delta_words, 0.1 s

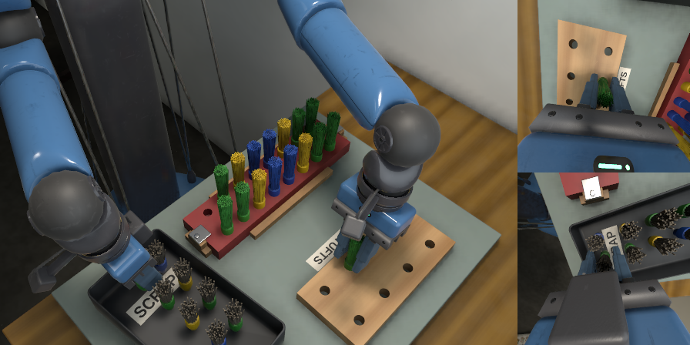R -168 678 359, 17 97 17, 70 0 -71, 33. L 135 674 382, -17 97 -17, -71 0 71, 24. Base. Camera 1549, 0 78 62, 100 0 0

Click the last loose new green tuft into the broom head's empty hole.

R up 2 L up 15 close 24 B500500500
